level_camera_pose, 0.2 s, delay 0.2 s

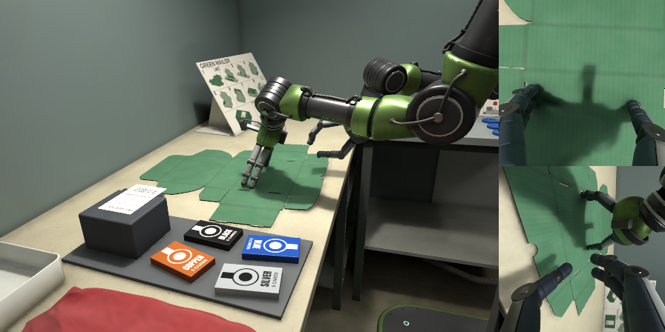R 166 311 907, -80 54 27, -51 -84 17, 26, tips 0 -22 145, 12 21 147, -12 21 147. L 6 375 904, -31 95 8, 33 3 94, 126, tips 0 76 144, 12 -72 147, -12 -76 145. Base. Camera 393, -2 37 93, 100 4 0
R542578477420554527449416517026t500500500i500500500m500500500 L502594476469595508533503594126t500500500i500500500m500500500 B500500500

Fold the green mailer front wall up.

R549585474437575519429434522026t500501500 L502598475470595508534503594118t500483506m500530507
